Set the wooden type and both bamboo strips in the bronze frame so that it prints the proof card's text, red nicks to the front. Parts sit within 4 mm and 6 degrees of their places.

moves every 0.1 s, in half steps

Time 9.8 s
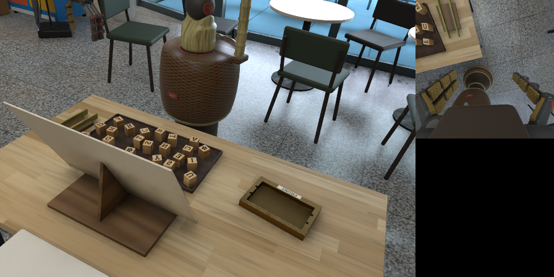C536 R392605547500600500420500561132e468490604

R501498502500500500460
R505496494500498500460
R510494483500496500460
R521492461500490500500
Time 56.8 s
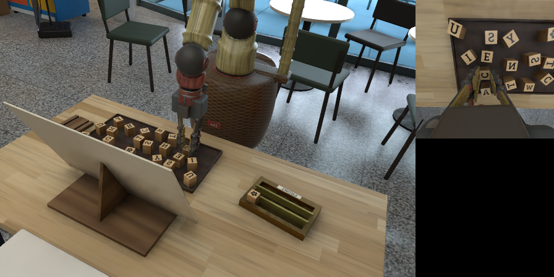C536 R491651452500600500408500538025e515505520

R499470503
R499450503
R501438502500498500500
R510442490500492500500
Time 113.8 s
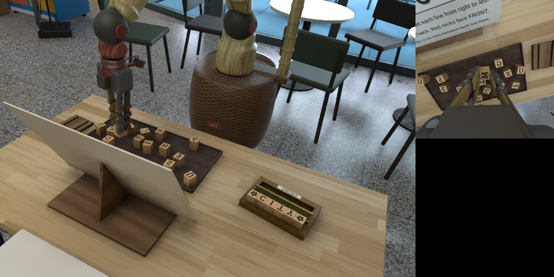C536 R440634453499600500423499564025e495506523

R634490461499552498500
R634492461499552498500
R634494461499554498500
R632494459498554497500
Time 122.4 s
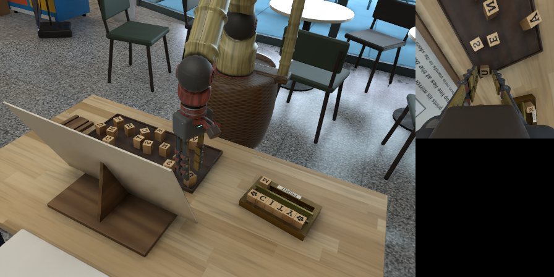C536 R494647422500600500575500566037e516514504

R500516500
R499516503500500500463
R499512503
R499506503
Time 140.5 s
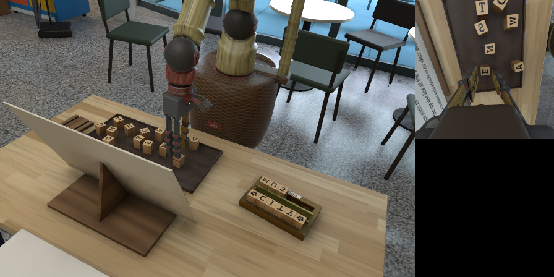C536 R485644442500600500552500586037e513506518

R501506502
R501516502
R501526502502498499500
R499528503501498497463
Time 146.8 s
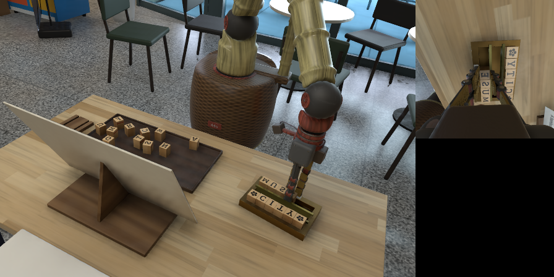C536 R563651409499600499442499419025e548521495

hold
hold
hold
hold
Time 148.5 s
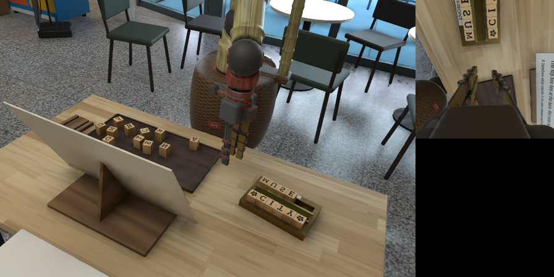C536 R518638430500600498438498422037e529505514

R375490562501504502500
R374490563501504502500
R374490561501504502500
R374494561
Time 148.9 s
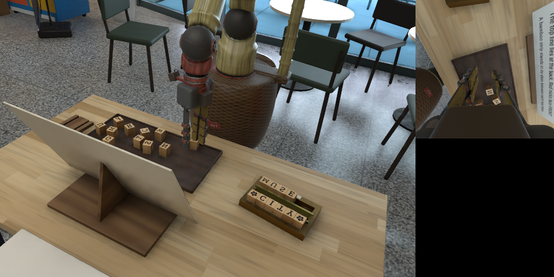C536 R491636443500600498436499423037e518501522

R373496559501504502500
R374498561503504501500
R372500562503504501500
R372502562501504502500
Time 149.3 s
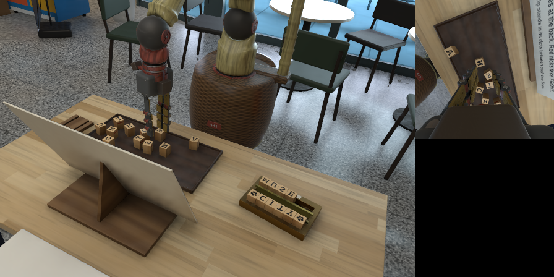C536 R464637456501600499434500425037e507501527

R374502561
R373504559501504504500
R375508558502504503500
R385512555501504502500
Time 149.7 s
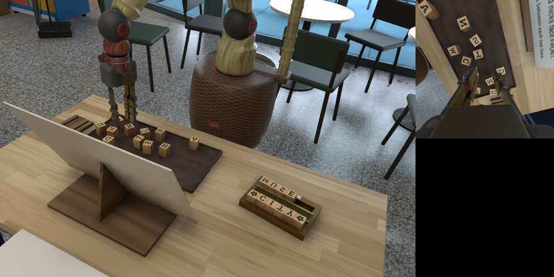C536 R437639468501600499432500427037e495504530

R398512549
R418514540502502503500
R438516531502502503500
R461514517
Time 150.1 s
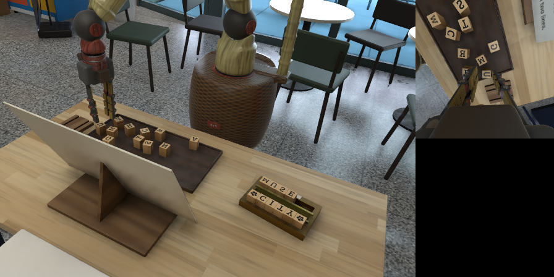C536 R421643476501600500431501428037e485508531

R480510509
R492504503
hold
R503498501
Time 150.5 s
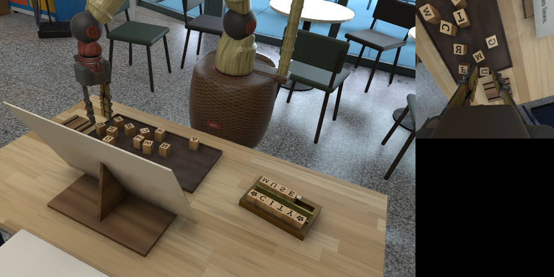C536 R419644477500600500431500428037e483510531

hold
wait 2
R504494499
hold
R504496499
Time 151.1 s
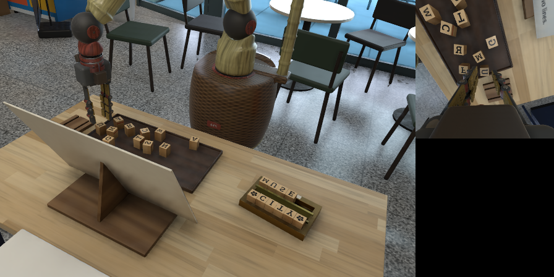C536 R419644477500600500431500428037e483509531

Re502510499
hold
hold
hold
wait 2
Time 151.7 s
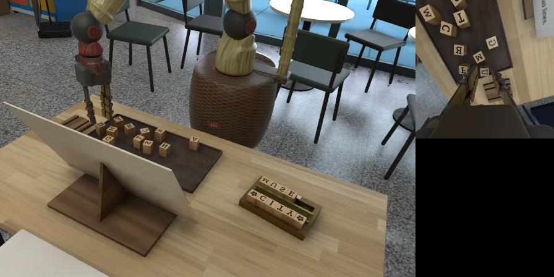C536 R419644476500600500431500428037e483510531

R501500502
R501502504
R501506504500502500500
R499508503
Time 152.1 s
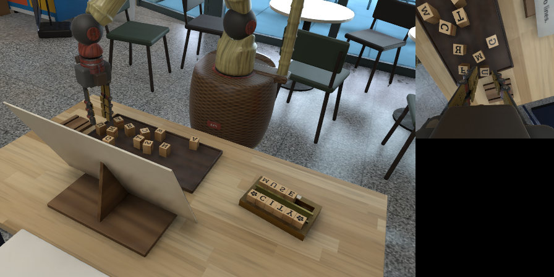C536 R419645477500600500430500428037e483510531

R499514503
R499516503
R501516502
R503514501498500501463
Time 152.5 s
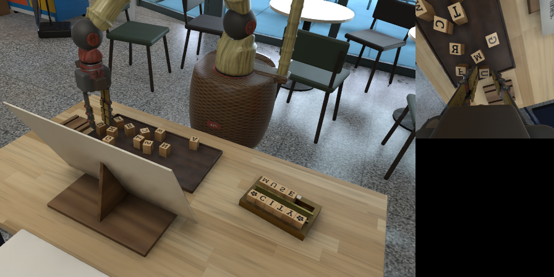C536 R418650477500600500430500428037e481512530

R504510502
R504506502500500500500
hold
hold
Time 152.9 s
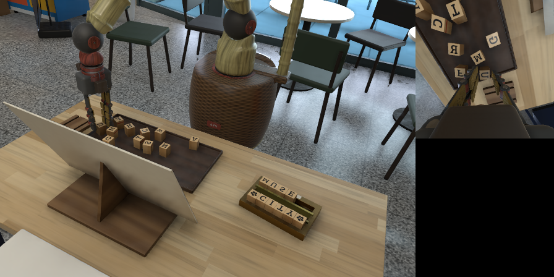C536 R418651477500600500430500429033e480513529

hold
R501496502
hold
hold
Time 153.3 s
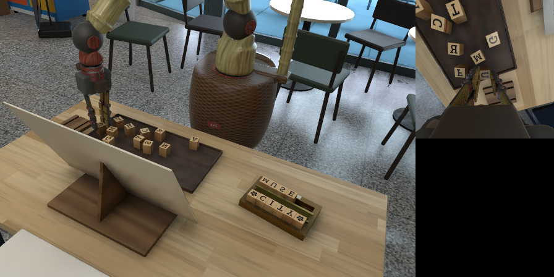C536 R418651477500600500430500429025e480513529

hold
R503484501
R503468501
R503448501
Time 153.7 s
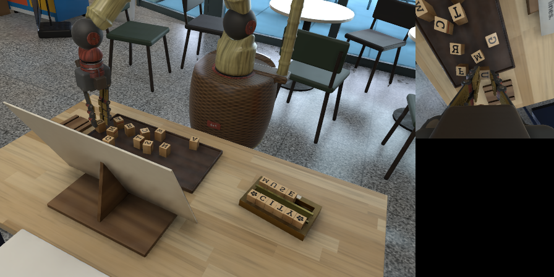C536 R418647477500600500430500429025e481512530

R507438500
R523446491
R545464481502498499500
R574474466
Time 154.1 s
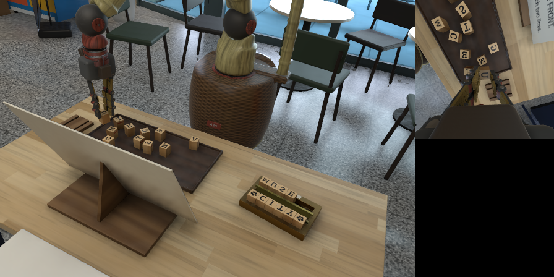C536 R425638474500600500431500428025e487507532

R597478454500498500500
R613480449500496500500
R621482446499496498500
R622486444499496498500
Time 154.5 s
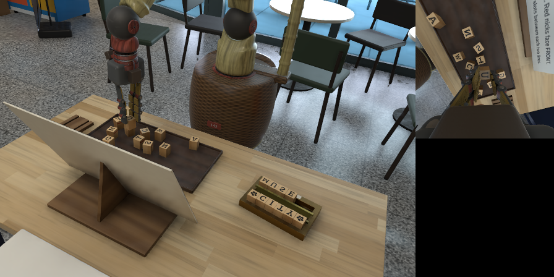C536 R449634462499600500432499426025e499502530

R619490444499496498500
R618490442499496498500
R619492444
R621494446498496497500
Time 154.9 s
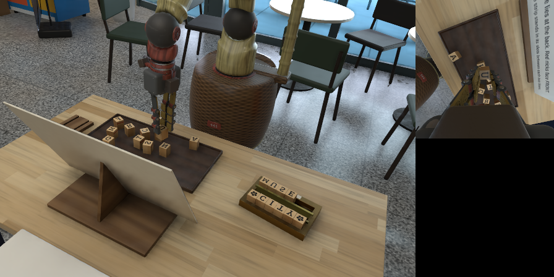C536 R475633450499600500434499425025e511500527

R619494444498496497500
R618494442
R618496442499496498500
R618498445
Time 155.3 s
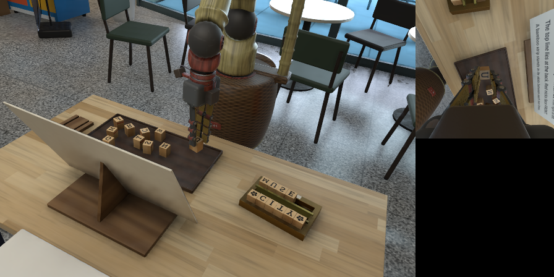C536 R501633437499600500436499423025e520501522

R618498445499496496500
R618498445499496496500
R617502443499496498500
R618504442
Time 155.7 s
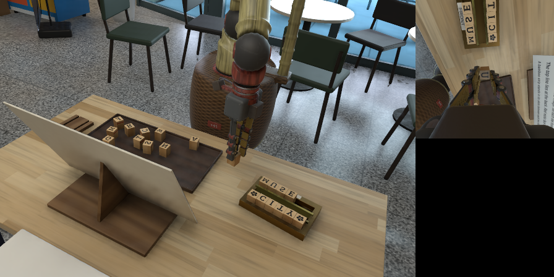C536 R527633425499600501438500421025e530504514

R619504444499496498500
R618506445498496497500
R615508445498496497500
R606510449
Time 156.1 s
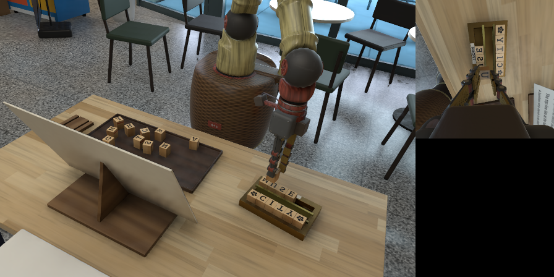C536 R552635413499600501440500420025e541511504

R593512455499498498500
R574512466
R555510474498498497500
R533510484
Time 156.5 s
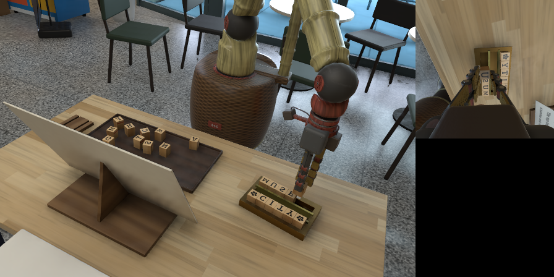C536 R567639405500600500441500419025e549517497

R519508492
hold
R501498502
hold
hold
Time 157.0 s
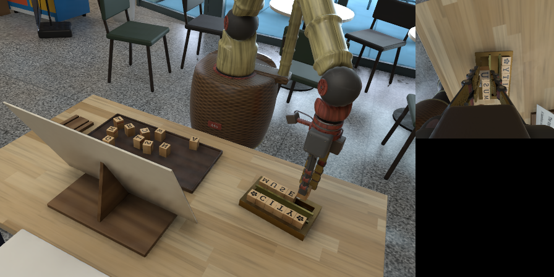C536 R569640405501600500441500419025e550519496

hold
hold
R495496503
hold
hold
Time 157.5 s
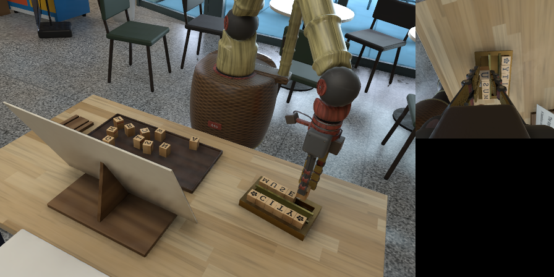C536 R569640405501600500441500419025e550519496

hold
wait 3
R499500503498500501500
R499506503
R499514503
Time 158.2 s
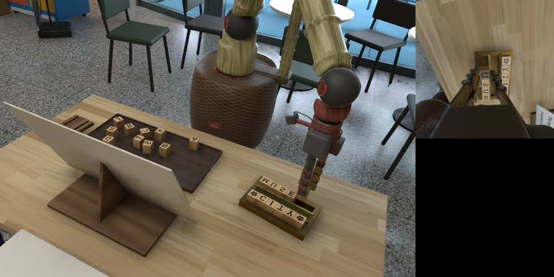C536 R569641405500600499441499419025e550519496

R499518503
R499518503
R498516504
R498514504
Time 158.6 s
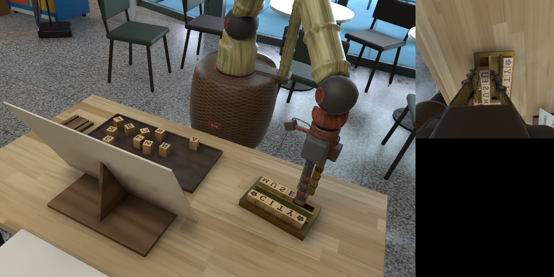C536 R569646405500600499441500419025e550521494

R498512504
R498512504
R498512504
R498510504
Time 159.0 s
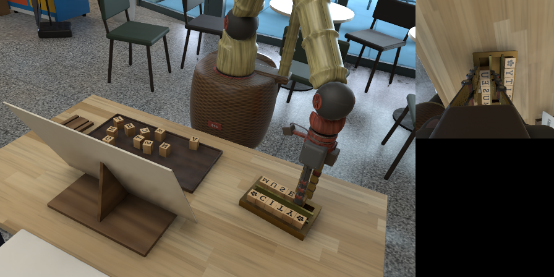C536 R568649405500600499441500419025e550523493

R498506504
R499502503
hold
hold
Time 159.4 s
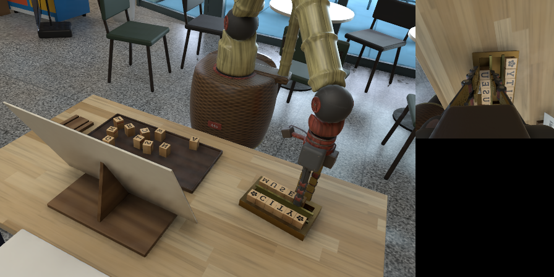C536 R568651405500600499441499419025e550523493

R498496501500500500510
R498496501500500500509
hold
hold
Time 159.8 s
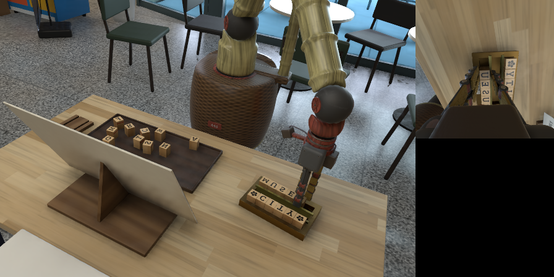C536 R568651405500600500441500419030e550524493

hold
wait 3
R498484504
R496470505500500500503
R482462513500504500500
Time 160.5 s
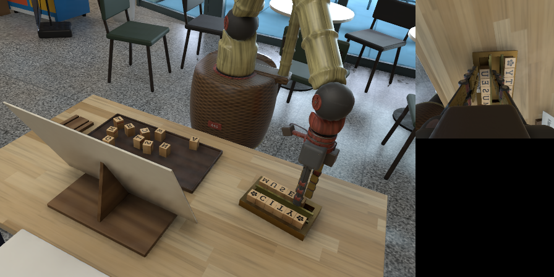C536 R568648405500600499441500419034e550522494

R462462522500510500500
R432466535500518500500
R408470547500524500500
R389474555500528500500
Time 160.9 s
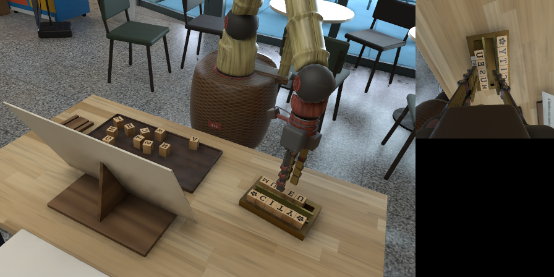C536 R557642410500600499434499425037e543514501

R380478559500530500500
R378482560500532500500
R378484560503532501500
R377486561503532501500
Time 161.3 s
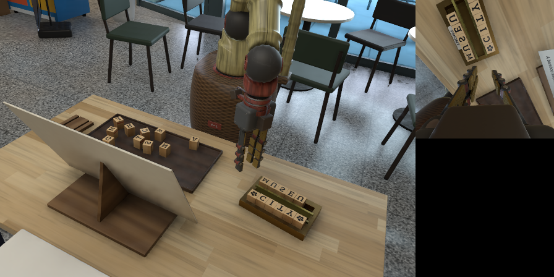C536 R529638424501600499417500445037e531507511

R377488561501532502500
R377492561501532502500
R377492561502532503500
R377494561502532503500
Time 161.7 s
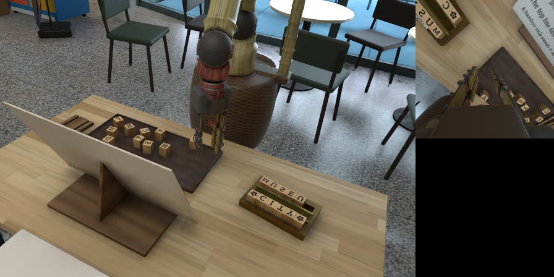C536 R502636437501600499406500466037e521502519

R376496559501532502500
R376498559501532502500
R376500559501532502500
R377502561501532502500
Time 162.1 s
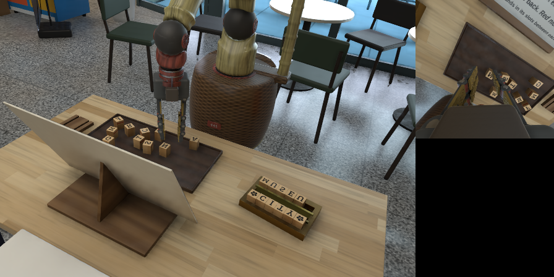C536 R476636449501600499401501490037e511501525

R377504561502532503500
R376506559502532503500
R379508557501532502500
R388510553501528502500
